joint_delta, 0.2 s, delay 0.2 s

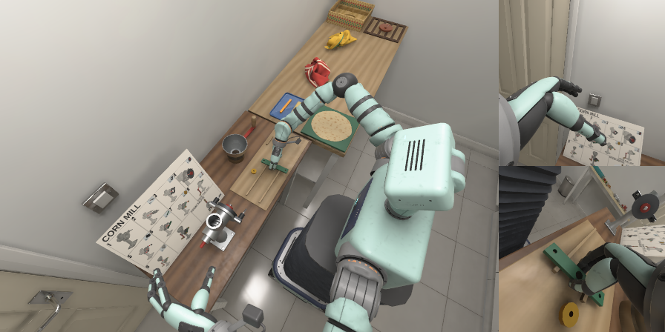R joints 98 56 -124 97 -27 34 77, 441 -157 25, 0 0 -100, -9 100 0, 19, tips 13 23 104, 17 54 105, 3 55 105. L joints -13 87 72 114 116 -81 99, 370 418 515, 61 -61 -50, -77 -60 -22, 81, tips 13 10 103, 18 -89 104, 3 -89 105. Torso joints 295. Base. Camera 244 391 982, 27 -43 -86, -85 -53 0

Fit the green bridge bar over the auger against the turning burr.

R510504497506499503504485t501517495i500488496m500494498 L500500500500500500500500 B500500500
